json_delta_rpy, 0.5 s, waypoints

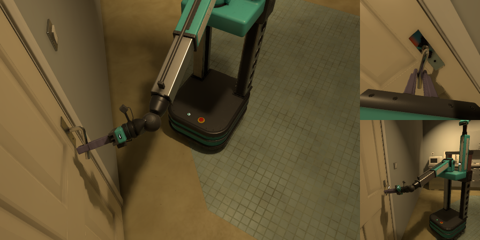R 986 -22 973, 79 -60 -11, -47 -48 -75, 18. Camera 1214 577 1855, -48 -33 -81, -53 84 -3

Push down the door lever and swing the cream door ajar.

{"arm": {"position": {"x": -20.6, "y": 17.7, "z": -7.5}, "rotation": {"roll": -0.2, "pitch": 1.4, "yaw": -2.2}, "grip": 0.00}}
